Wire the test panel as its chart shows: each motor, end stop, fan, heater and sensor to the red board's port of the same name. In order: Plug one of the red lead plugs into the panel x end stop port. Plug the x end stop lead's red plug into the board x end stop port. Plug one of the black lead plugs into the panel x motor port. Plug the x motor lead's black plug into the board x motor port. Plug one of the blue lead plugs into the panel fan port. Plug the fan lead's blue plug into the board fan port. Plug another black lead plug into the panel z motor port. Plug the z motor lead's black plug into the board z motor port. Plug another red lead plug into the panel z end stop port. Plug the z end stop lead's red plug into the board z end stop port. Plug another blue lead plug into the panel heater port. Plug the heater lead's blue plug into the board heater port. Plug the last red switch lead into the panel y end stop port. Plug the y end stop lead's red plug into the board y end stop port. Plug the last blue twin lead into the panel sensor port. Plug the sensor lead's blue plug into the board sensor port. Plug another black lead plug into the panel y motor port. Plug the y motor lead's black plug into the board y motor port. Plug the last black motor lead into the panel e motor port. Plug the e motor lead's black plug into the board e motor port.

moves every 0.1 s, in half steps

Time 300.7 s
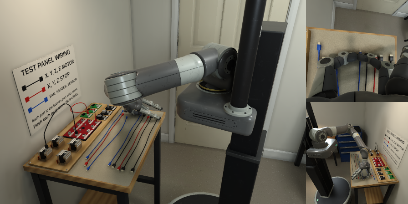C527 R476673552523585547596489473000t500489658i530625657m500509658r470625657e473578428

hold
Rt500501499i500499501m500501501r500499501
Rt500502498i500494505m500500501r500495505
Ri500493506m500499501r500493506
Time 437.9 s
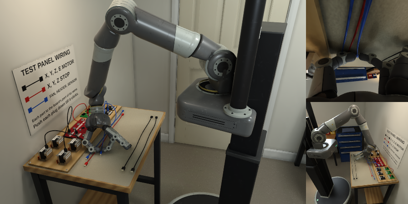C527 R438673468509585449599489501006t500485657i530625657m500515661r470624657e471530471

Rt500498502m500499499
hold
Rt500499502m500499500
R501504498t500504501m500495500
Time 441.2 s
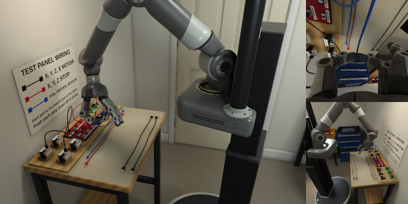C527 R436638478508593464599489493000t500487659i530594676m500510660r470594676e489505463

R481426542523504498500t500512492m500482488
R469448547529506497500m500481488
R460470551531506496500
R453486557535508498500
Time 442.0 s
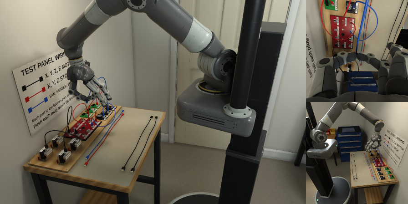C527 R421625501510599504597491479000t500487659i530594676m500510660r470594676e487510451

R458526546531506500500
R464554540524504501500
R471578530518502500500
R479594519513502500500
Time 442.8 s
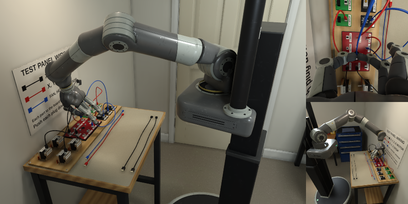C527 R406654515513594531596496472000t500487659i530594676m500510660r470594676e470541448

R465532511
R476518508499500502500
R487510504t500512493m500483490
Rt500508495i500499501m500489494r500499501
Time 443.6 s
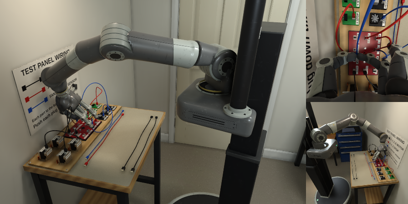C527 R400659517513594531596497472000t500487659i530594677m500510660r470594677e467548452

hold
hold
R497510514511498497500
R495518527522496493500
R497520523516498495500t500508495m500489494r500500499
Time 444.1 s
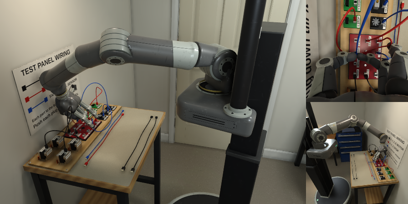C527 R399660520515591538596496473000t500487659i530594677m500510661r470594677e466553450

R501518512t500507496m500490495
R504512509t500508495i500500499m500489494
R502510505502498501500t500507495m500490494
R499508502t500508494m500488493
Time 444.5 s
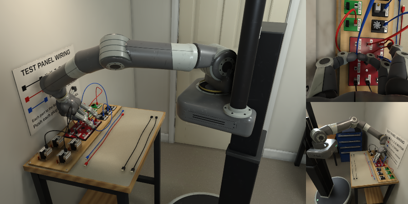C527 R400663522516590540596496472000t500487659i530595676m500510661r470595675e466556450

R498506499497500501500t500510494i500500501m500487492r500499501
R498504495487500504500t500511493m500485490
R498502490478500509500t500512492m500483489
R497502485472500510500t500513492m500481488
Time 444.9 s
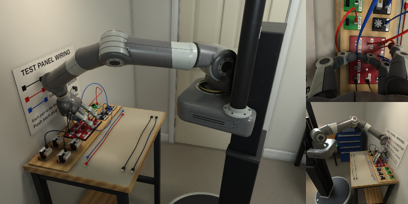C527 R399663521513593533596496473000t500487659i530597676m500510661r470596676e466553453

R498502483472500510500t500514491m500480487
R497504487482500509500
hold
R500504496497500501500
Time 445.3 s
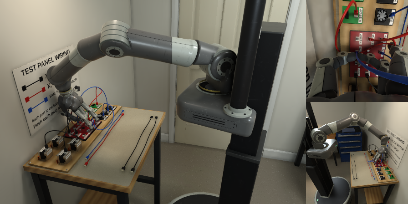C527 R399663519508597522596498473000t500487659i530596676m500510661r470595676e466547458

hold
hold
hold
hold
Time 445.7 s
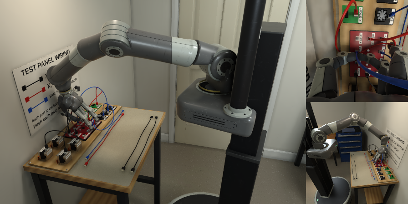C527 R399663519508597521596498473000t500487659i530596676m500510661r470595676e466547458

hold
hold
R499506497t500518487i500499500m500474481r500501500
R501510498t500519486m500472479
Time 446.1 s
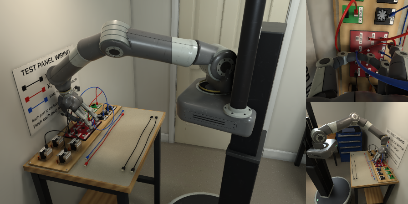C527 R399663519508597521596498473000t500487659i530595676m500510660r470595676e466547458

R502512496t500520486r500499500
R502514496m500471479r500499500
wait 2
R502514496
R502518496
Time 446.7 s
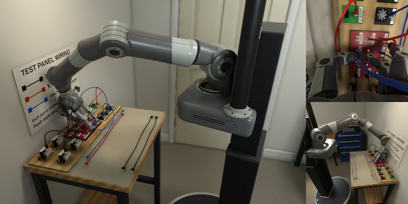C527 R399664519508597521596498473000t500487659i530596676m500510660r470595676e466547458

R504520497
R504520497
hold
hold
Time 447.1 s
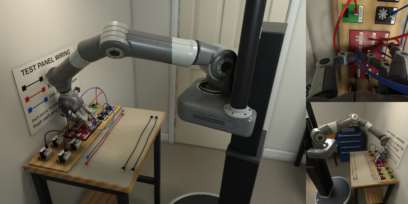C527 R399664519507597521596499473000t500487659i530595676m500510660r470596675e466548458

R502508496
R502500496
R501500498
R501500498
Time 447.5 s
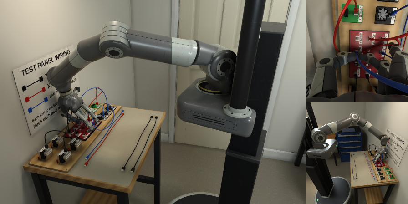C527 R399664519508597521596498473000t500487659i530595676m500510661r470596675e466548458

Rt500519487i500498501m500473480r500498501
Rt500516489m500477484r500497501
Rr500498501
R501502498t500512492i500507497m500483488r500505498
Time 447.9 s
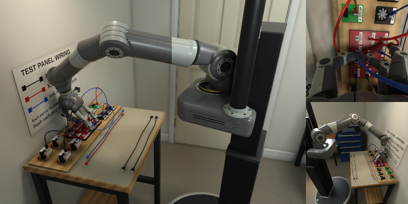C527 R399664519508597521596498473000t500487659i530594676m500510661r470595676e466547458

R501504498t500503496i500517491m500495495r500512494
Rt500497499i500522487m500504499r500523486
R501502498t500496499i500519488m500505499r500521487
R500496496t500496499i500515489m500506500r500518487
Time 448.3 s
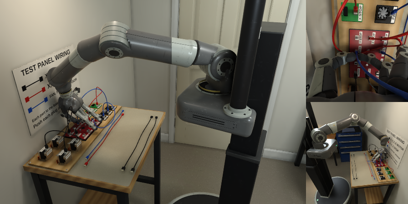C527 R399665518508598521596498473005t500485658i530618663m500513660r470618662e466548458

R498488495t500497500i500509492m500503501
R497474492t500499500
R497456489i500503497
R497432492
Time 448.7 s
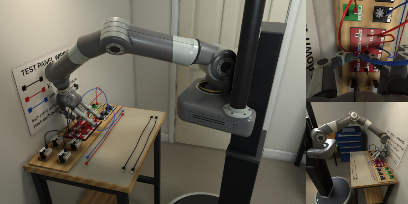C527 R398657516508598521596498473009t500483658i530621661m500515660r470624657e467544457

R501412498
R501400503
R502398501i500504496
R504398502i500504496e523444507
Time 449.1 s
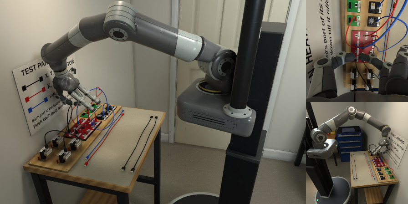C527 R399635516507598521596499473009t500483658i530622660m500515660r470625657e472532455

R509400505
R523408507i500503497
R544420507498500499500
R571450507496500498500
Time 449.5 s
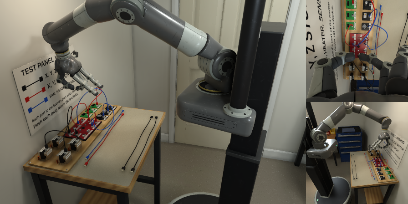C527 R406617517507598520596499473009t500483658i530621660m500515660r470625657e480519455

R592480509496500500500
R600496511496500500500i500503497
R600498511496500500500
R599506517496500500500
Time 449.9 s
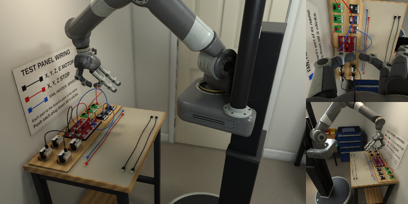C527 R428616519506598517596499473009t500483658i530620661m500515660r470625657e492505453

R594518528496500500500i500503497
R583532545494498499500
R570544556
R563550562496500500500i500503497
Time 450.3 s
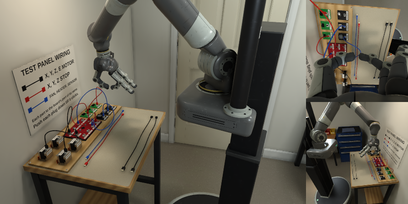C527 R445624529505599513597498474009t500483658i530619662m500515660r470625657e496500458

R561552561496500500500
R562552563496500500500i500503497
R557556561495500502500i500507494
R538572549
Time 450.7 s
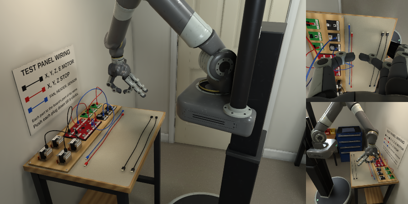C527 R458636543505599509597498475009t500483658i530620661m500515660r470625657e492501470

R516586535497500501500i500508493
R492594520i500503497
R477592513
R478578507
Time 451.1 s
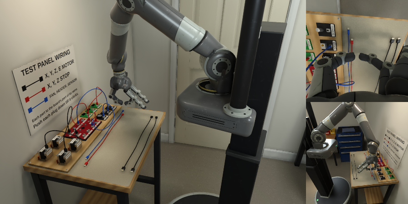C527 R456656547505600508597497475009t500483658i530624657m500515660r470625657e481513479

R480560503499500502500e476536528
R486540502e488522523
R494524504e492514512
R496510500e496506503
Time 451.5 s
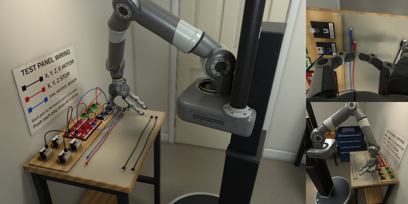C527 R453664548505600507597497475009t500483658i530625657m500515660r470625657e477520484

hold
hold
hold
R500514513
R499530524500502500500
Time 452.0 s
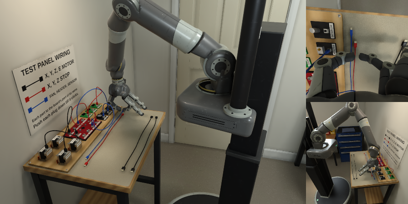C527 R453665548504600508597498475009t500483658i530625657m500515660r470625657e477521485

R500534522
R497528514
R499520506
R501514503
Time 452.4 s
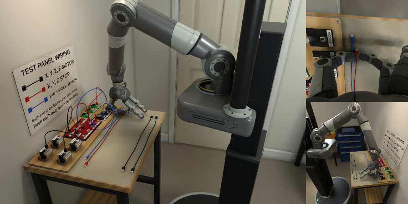C527 R453672552505600507597498474009t500483658i530625657m500515660r470625657e474527489

R510508498
R519502494
R524502492
R522500493503500499500
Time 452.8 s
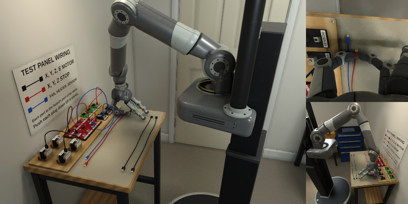C527 R456673551504600507596498474009t500483658i530625657m500515660r470625657e475526490

R512500495513500496500
R502500496525498490500
R498500495530498486500
R498502495532498485500
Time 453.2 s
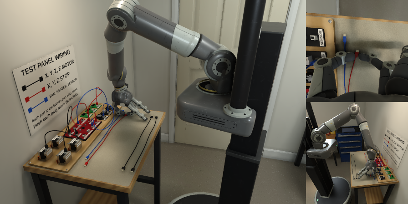C527 R458673550510597522597496474009t500483658i530625657m500515660r470625657e471529476

R499502497531498487500
R499502497531498487500
R496502498534498486500
R497502496534498486500
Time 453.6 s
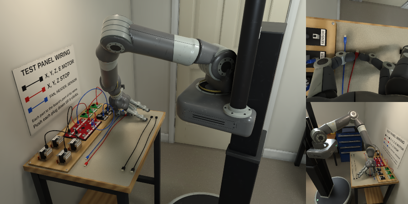C527 R458673550519588544596492474009t500483658i530625657m500515660r470625657e468545452

R497502496531498487500
R499502497529496488500
R500502500520498492500
R500502500
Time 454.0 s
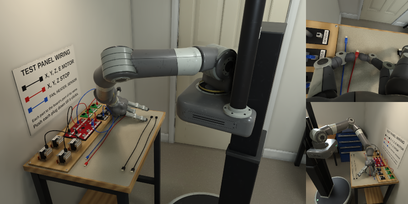C527 R458673550525576560596489474008t500483658i530625657m500515660r470625657e470562434

R500502500503500499500
R500502500r500502498
hold
hold
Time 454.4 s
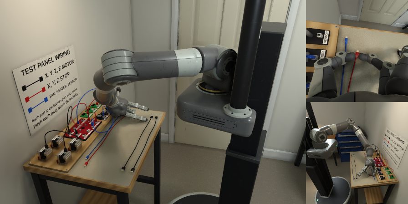C527 R457673550525575561596489474008t500484657i530625657m500515660r470625656e471564433

R501502498t500504501m500494500r500499500
R499502497
Rt500505500m500494499
Rt500501499m500497498r500501499
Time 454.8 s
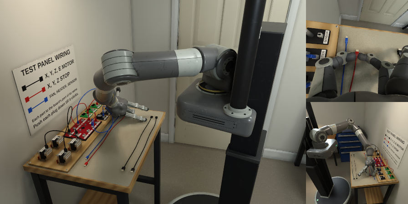C527 R457673550525575561596489474003t500485659i530625657m500512661r470623659e471564433

R501504498t500502498i500495504m500495497r500499501
Ri500493506r500497503
Ri500493506r500496503
Ri500493506r500495504
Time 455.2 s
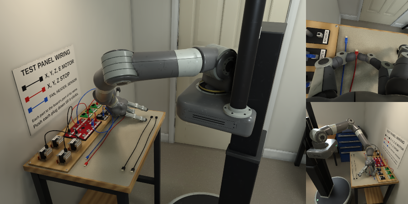C527 R457673550526575561596488474003t500485658i530618663m500511661r470621660e471564433

Ri500493505
hold
hold
R499496502t500504498m500495497
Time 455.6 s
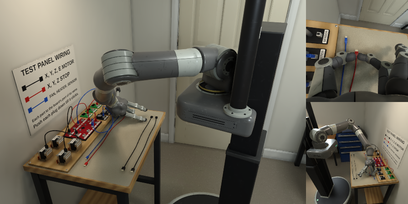C527 R458673549526575560596488474002t500485658i530612667m500511661r470620661e471564433

R499486502t500507496i500498501m500489494r500496503
R499478502t500511494i500495503m500483490r500496504
R500472500i500492505r500496503
R500476500t500508495i500492505m500488493r500496503
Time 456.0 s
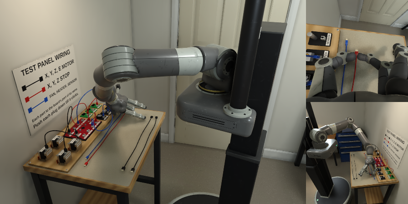C527 R457668550525575561596489474002t500485659i530606670m500510661r470613667e472560432

R500484500t500506496i500492505m500491494r500494504
R500492500i500492504
Rr500498501
Ri500496502r500497501
Ri500497501r500497502
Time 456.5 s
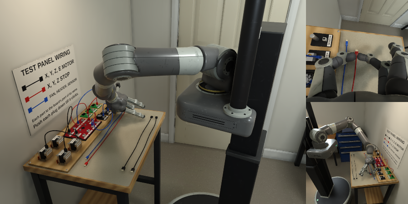C527 R457666550525575561596489474002t500485659i530597675m500511661r470607671e472559432

R505500503r500495503
R528496512498500499500r500494503
R554494526497500501500r500497501
R577492538495500502500r500498501
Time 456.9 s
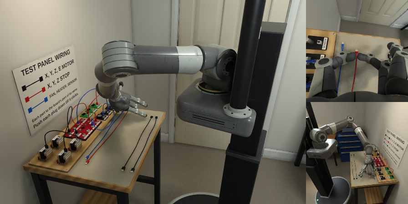C527 R463666552525576560596489474002t500485659i530595676m500511661r470600674e471556434

R591490542495500502500r500497501
R594488544495500502500t500507496m500490494r500496502
R596488545495502502500t500508495m500488493
R596488545495502502500t500509495m500486492r500497501
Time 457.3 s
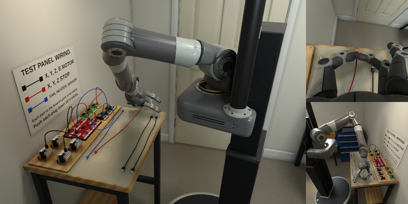C527 R484663562524579557596489474002t500485659i530595676m500511661r470597675e470542450

R596488545t500510493m500484490
R594488544495500502500t500512493m500483489
R593490543495500502500t500513492m500481488
R592488545495502502500
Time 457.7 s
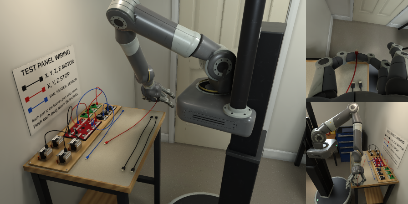C527 R505661571523581554596490474002t500485659i530595676m500511661r470595676e474525478

R586484542495502502500
R542466537487502504500
R489446530478504507500
R447434520476504508500e527460478
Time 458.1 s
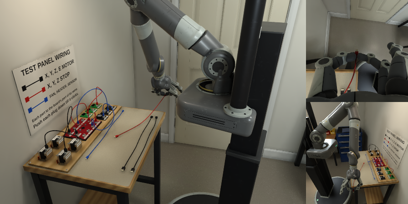C527 R514654579521586546596490474002t500485659i530595676m500511661r470595676e486511495

R423434510473504509500e509478460
R411434506473504509500e505486469
R410434508474504507500
R413434507476502508500
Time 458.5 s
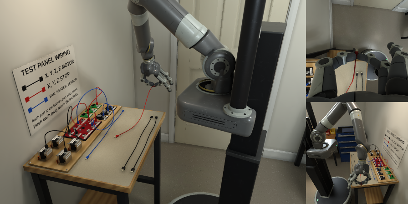C527 R497640581517595528596491473002t500485659i530595676m500511661r470595676e488507489

R413436507475502510500
R410440505473504509500
R405448501473504509500
R400466493470502509500
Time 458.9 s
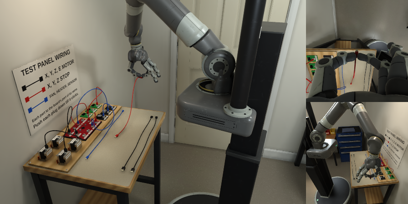C527 R478627582511599510596492472002t500485659i530595676m500511661r470595676e491506494

R396484484469502511500
R393496481470504509500
R392502478470504509500
R393504476469504511500
